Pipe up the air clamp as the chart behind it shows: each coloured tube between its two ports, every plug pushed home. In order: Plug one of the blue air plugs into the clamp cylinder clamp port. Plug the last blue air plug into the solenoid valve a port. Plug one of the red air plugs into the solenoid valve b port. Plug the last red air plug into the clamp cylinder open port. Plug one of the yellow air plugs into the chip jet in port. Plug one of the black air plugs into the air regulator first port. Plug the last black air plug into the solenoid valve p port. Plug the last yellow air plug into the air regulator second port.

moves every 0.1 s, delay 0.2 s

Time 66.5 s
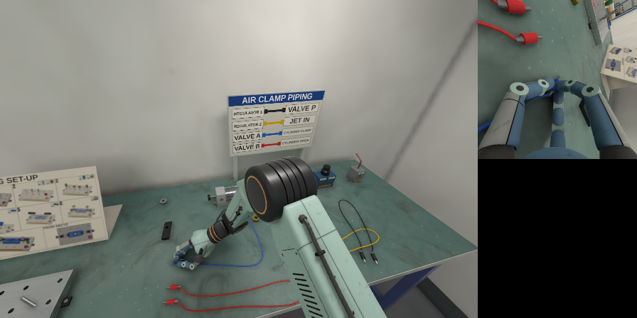C534 R448666335420554475448458574006t500486646i506503643m490508646e519558311 E487533

hold
Rm504491497
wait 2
R500499500
R500496500
R500493500
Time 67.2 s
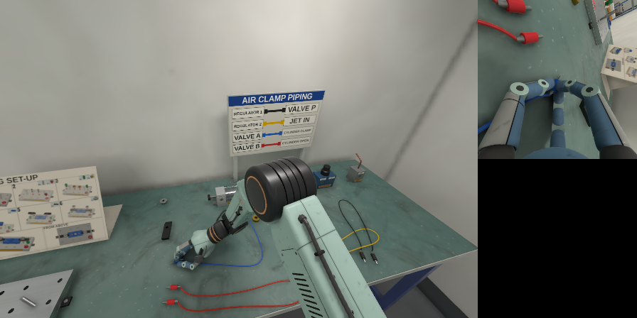C534 R448666335420554475448458574006t500486646i505503643m490508646e519558311 E487533

R500491499
R500489499t500507497m503492497
R500486500
R500486500
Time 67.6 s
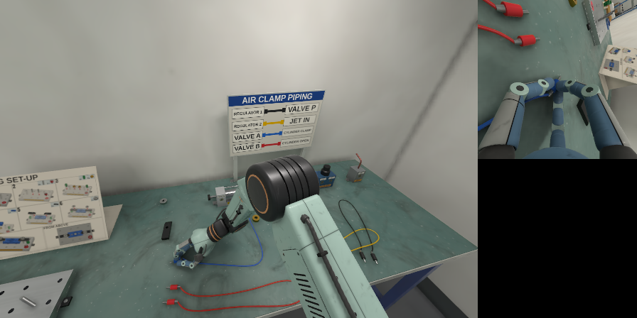C534 R448664335420554475449458575006t500486646i505503643m490508646e519556310 E487533

R499487500
R499491500
hold
hold
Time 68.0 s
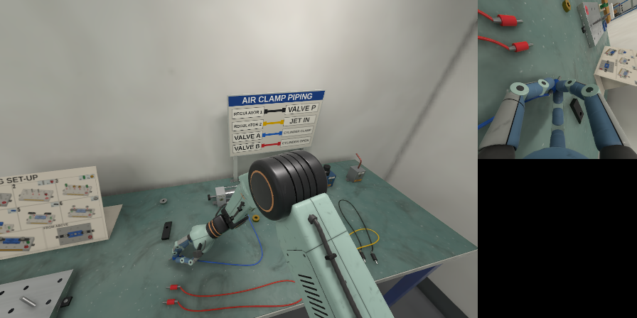C534 R448658335420554475448458574006t500486646i505503643m490507646e520552307 E487533

hold
R506490502500501500500
R513479505
R521473507500503500500
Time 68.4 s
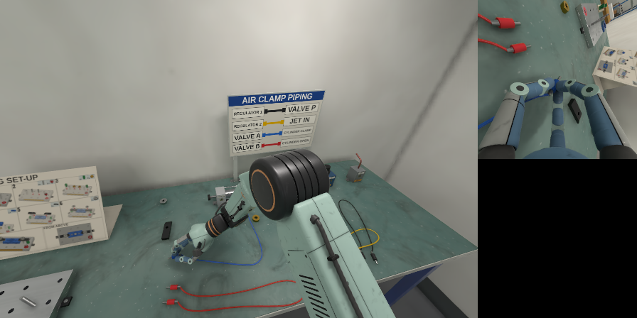C534 R448657335420554475448458575006t500486646i505503643m489507646e521551307 E487533

R529471509500507500500
R537476511500511500500
R542484513499514500500
R544492514499516501500
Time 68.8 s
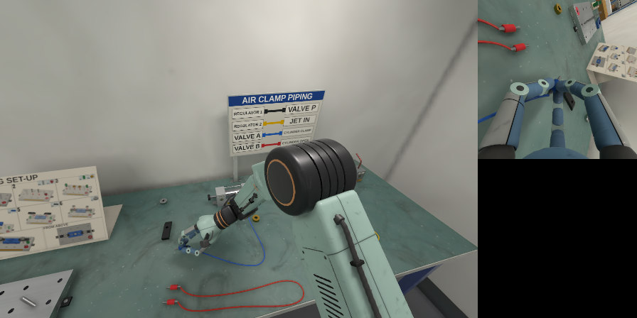C534 R457646338418554480453457577006t500486646i505503643m489507646e528543302 E487533

R544497514500517501500t501508496
R544500514500517500500t501508496i499500500m503491497
R544500514500518500500t501508496
R544500514500518500500t501507497
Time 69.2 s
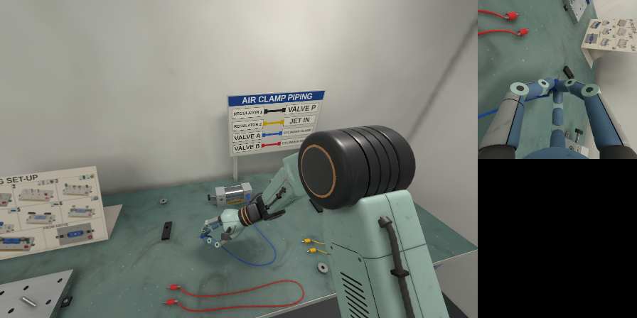C534 R476642344415553500473458586006t500486646i505503643m489507646e538536297 E487533

R544501514500518500500
R543502515500518500500
R541502515500518500500
R540503516500518500500
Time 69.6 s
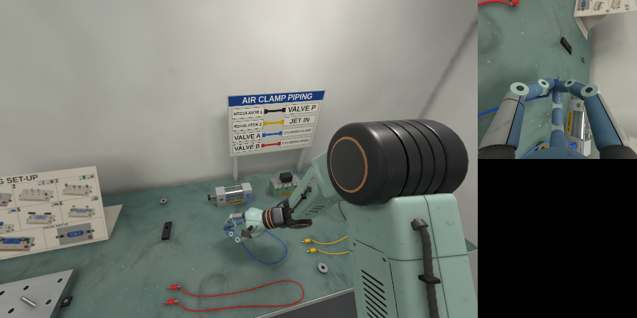C534 R495642351418553523498458591006t500486646i504503643m488507647e546533295 E487533

R540503517500518500500
R538504518500518500500
R537505518500519500500
R536506519500519500500
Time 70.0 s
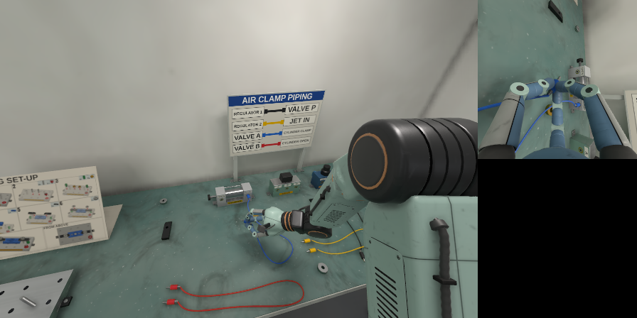C534 R513643358427552544522458588006t500486646i504503643m488507647e552532294 E487533

R535507520501519500500
R533508521501518500500
R531508521500518500500
R531508522500519500500
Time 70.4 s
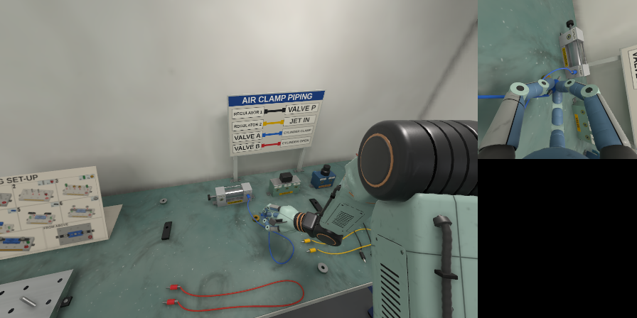C534 R530645367442552563546458578006t500486646i504503643m488507647e556533295 E487533

R531508523501519500500
R530509523501518500500
R527510524500517500500
R521511528500515500500
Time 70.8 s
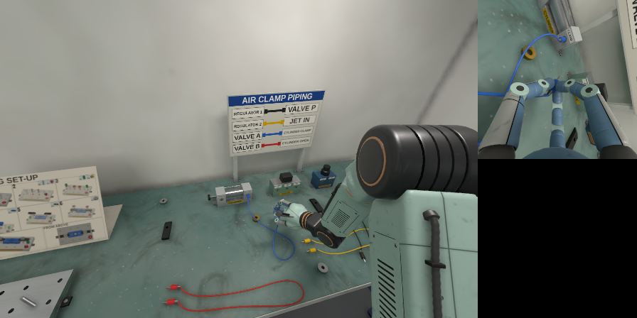C534 R545649377461551576566458562006t500486646i504503643m488507647e558536299 E487533

R515512530500513500500
R507511526500509499500
R500508519
R497504511501501500500
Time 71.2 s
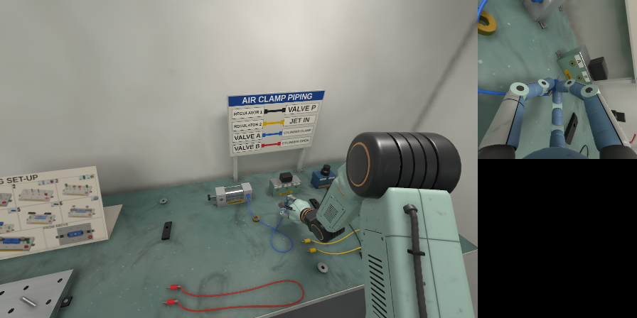C534 R555654389479551583578458546006t500486646i504503643m488507647e558542305 E487533

hold
R500500501
hold
hold
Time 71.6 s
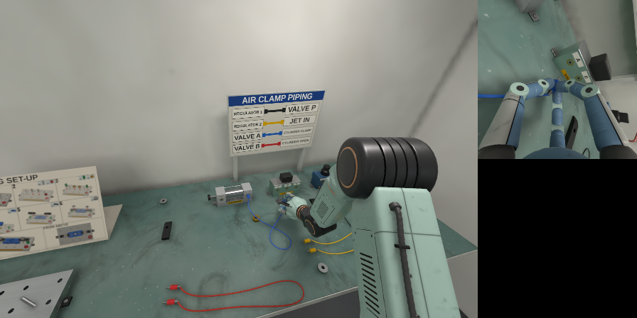C534 R556656394482551584580457543006t500486646i504503643m488507647e557545308 E487533

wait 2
R498500508
R496500515501499500500
R495500519
R496499519501499500500
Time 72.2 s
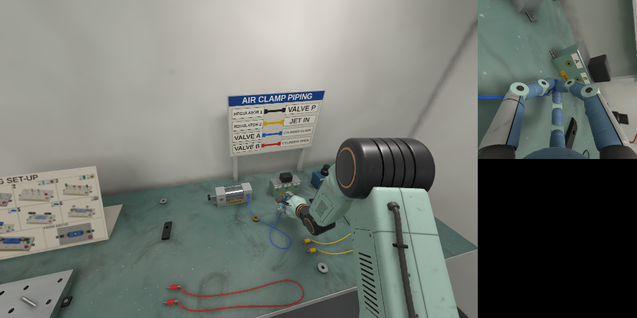C534 R555656397482551584579457543006t500486646i504503643m488507647e557545309 E487533

R496499517501498500500
R497500514
R498500510
R499500507
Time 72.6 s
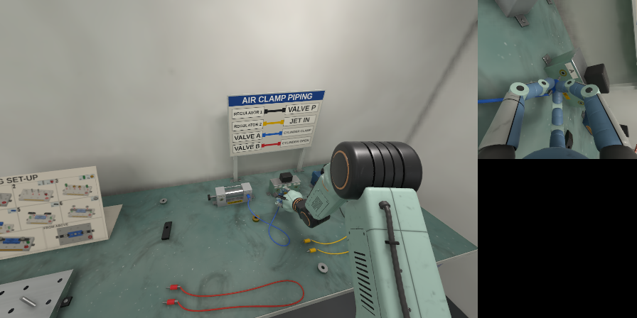C534 R553656404480549584578456544006t500486646i504503643m488507647e557548311 E487533

R500501504501500500500
R501501502
R501501502
R500501503
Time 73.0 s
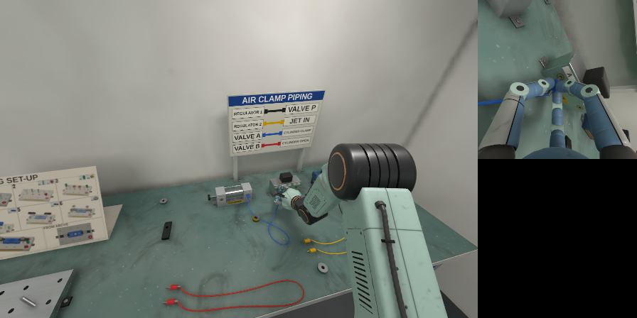C534 R553656407480549585578456544006t500486646i504503643m488507647e557550312 E487533

R499501503
R499500503
R499500503
R499500504
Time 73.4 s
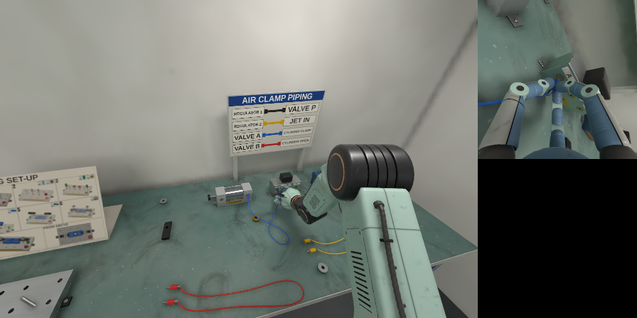C534 R553657408480549585578456544006t500486646i504503643m488507647e557551313 E487533

R499500505
R499500505t501506497i501500500m506494496
R499500505
R498500506
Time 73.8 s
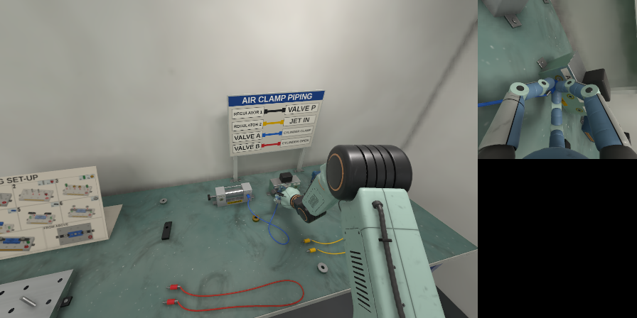C534 R553657410480549585578456544006t500486646i504503643m487505647e556551313 E487533

hold
R499501503i499499499m509496496
R499500503
hold
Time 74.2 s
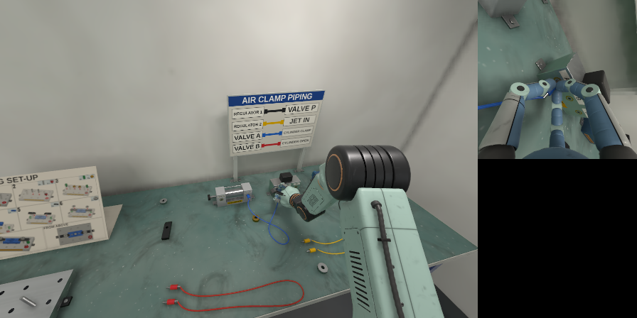C534 R552656411480549585578456544004t500488645i505503643m489505646e556552314 E487533

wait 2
Rt500503499
R499499502t500499500i503502501m502497498
Rt500493501i510506503m495501500
R500500501t500489502i514508504m490504501
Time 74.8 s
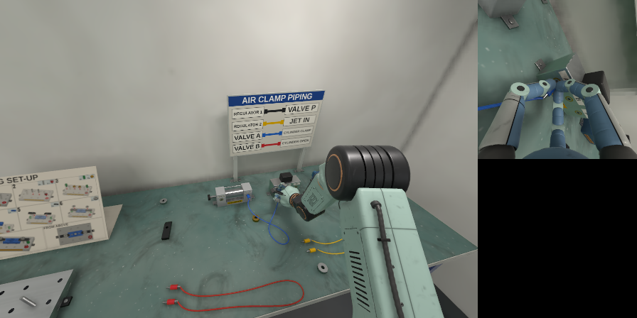C534 R552656411480549585578456544002t500489645i505503642m491507646e556552314 E487533

R500502497503500501500t500490502m489505501
R501503494506500502500m492504501
R502505493508500502500i504502501
R503507492508500502500m499501500
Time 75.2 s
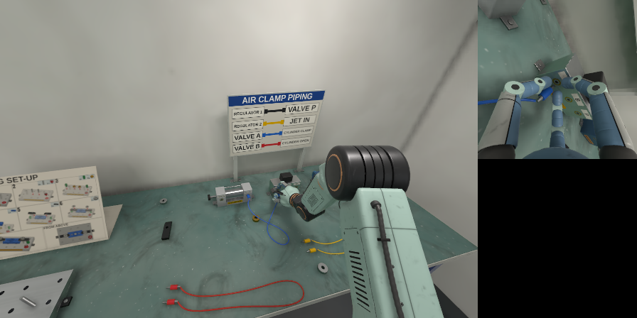C534 R552656411479547586579456543022t500479646i516509646m484509646e556552314 E487533

R503507493508501502500
R502508493508501502500
R501509493509500502500
R502509493508500502500
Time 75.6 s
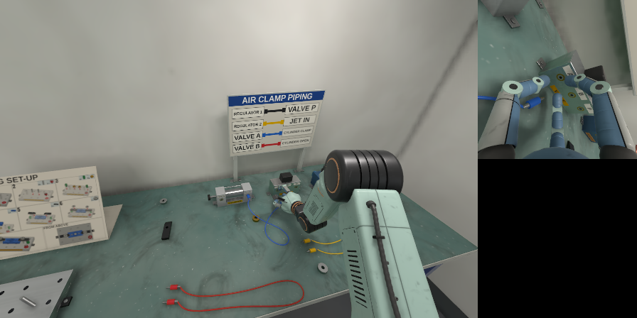C534 R553658408479537591580454538029t500477647i519511646m480511646e558556317 E487533

R501506495505500501500
hold
hold
hold
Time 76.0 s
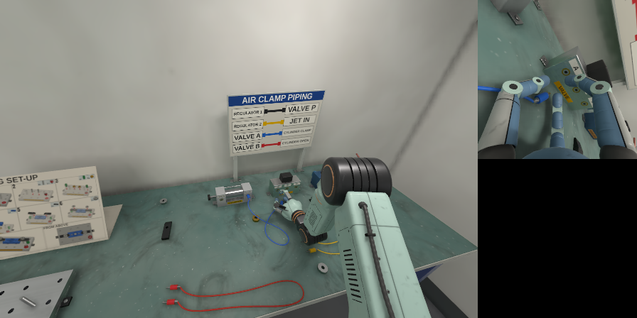C534 R554661405478526594581452532029t500477647i520511647m480512646e559563320 E487533

R499500498498503500500
R498499495496507500500
R496498492495510499500
R496498490494512499500
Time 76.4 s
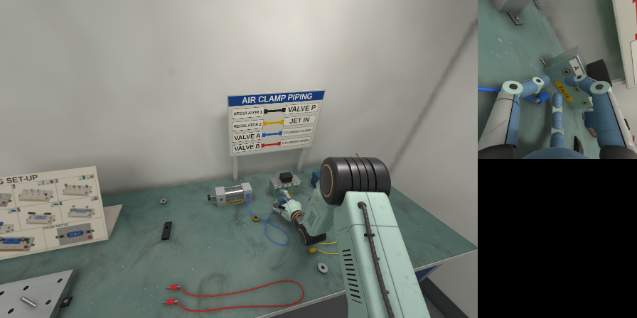C534 R553662404481528594582452531029t500477647i520511647m480512646e558562320 E487533

R496498489493512499500
R495498489493512499500
R495498489493513500500
R495498490493513501500
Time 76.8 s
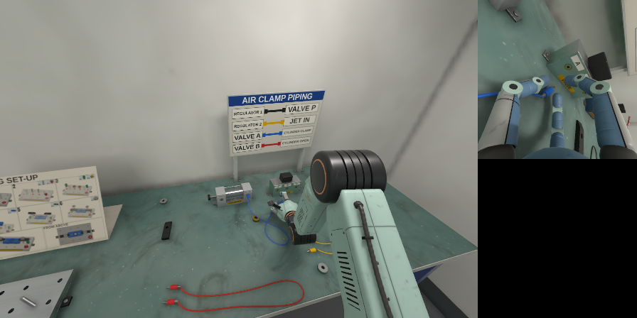C534 R552661400497537593586454521029t500477647i520511647m480512646e551556317 E487533

R496498490493513501500
R496498490493513501500
R496498490493512501500
R496498490493512501500
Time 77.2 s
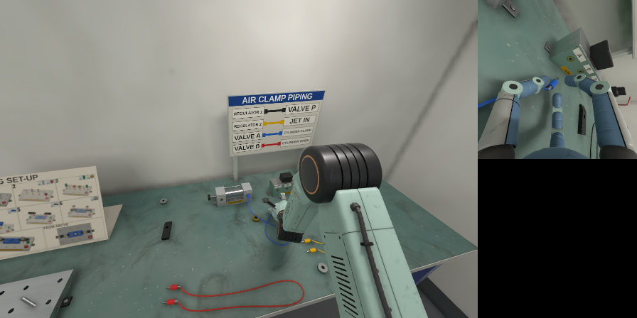C534 R551660395515546588589456508029t500477647i520511647m480512646e543550312 E487533

R497499492495510501500
R497499495497507501500
hold
R499500499499501500500
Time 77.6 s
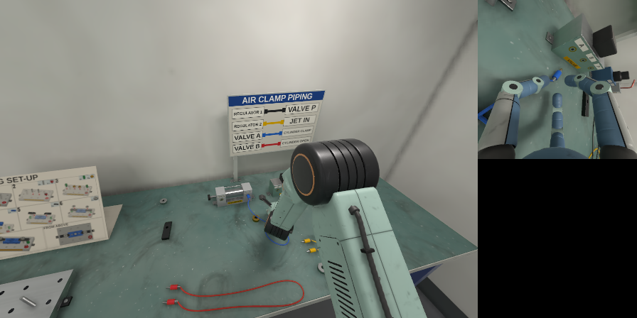C534 R550660391527553580591458498029t500477647i520511647m480512646e538546308 E487533

hold
R500500500
hold
hold
R504500508t500503499i497499499m502498499
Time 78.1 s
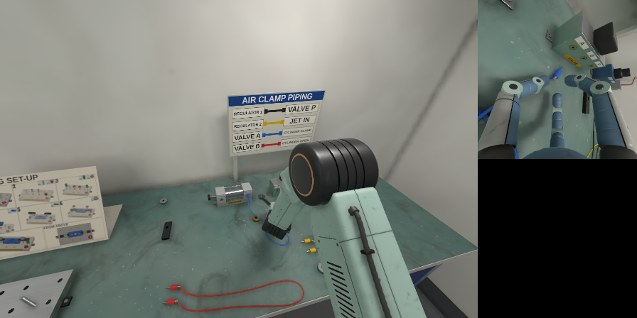C534 R549660391528554579591458496029t500477647i520511647m480512646e537546308 E487533

R507501516t500506497i493496497m506496497
R509502520t500502499i498499499m502499499
R510502520t500498501i502501501m499501501
R508505516t500497502
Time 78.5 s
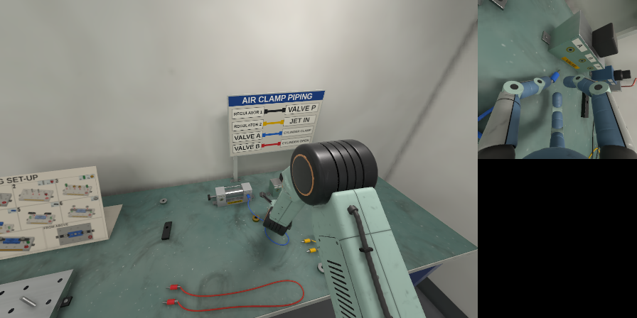C534 R551660395528554579591458496021t500481645i516509645m484509645e538547309 E487533

R505510511
R503511506
R501510502
R500506501
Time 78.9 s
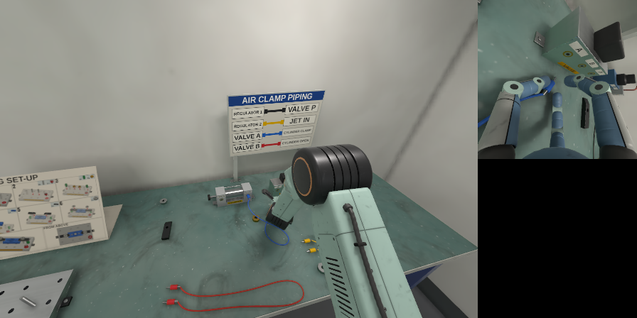C534 R555663402528555579591458496027t500478647i519511646m482511646e540551313 E487533

R500505500
hold
hold
hold
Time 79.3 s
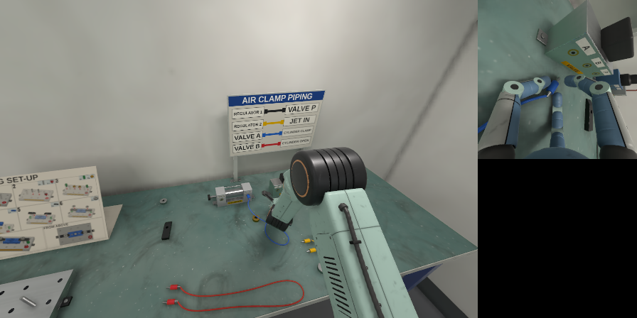C534 R555666402528554579591458496026t500479646i519511646m482511646e540554315 E487533

R500501500t500504500i496498500m503498500
hold
Rt500504500i496498500m503497500
R500501500t500505500i496497500m503497500
R500501499i496497500m503498500
R500501499t500501500m503498500
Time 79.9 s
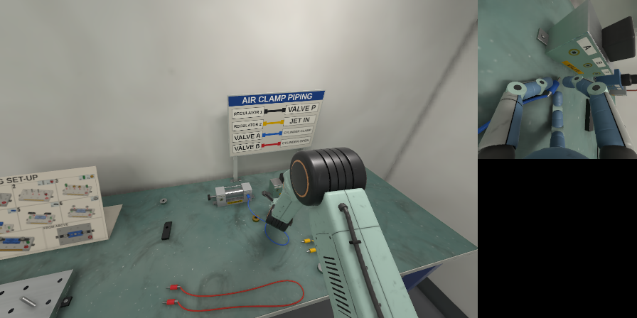C534 R555666402528554579591458496019t500483646i515509647m485509646e540554314 E487533

R500501500t500502498i497499498m503498498
Rt500505497i494497496m506495496
R500501500
R500501500t500505498
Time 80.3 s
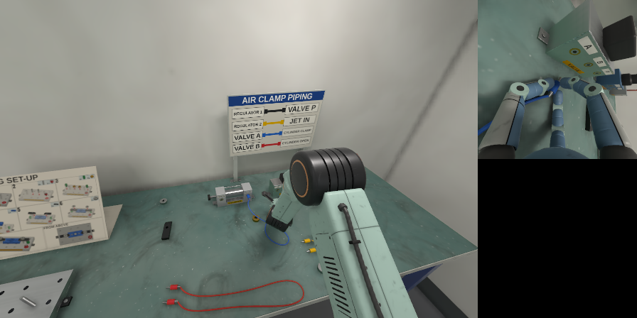C534 R555666402528554579591458496013t500486646i512506646m487509647e540554315 E487533

hold
Rm504494498
Rm505494497
hold
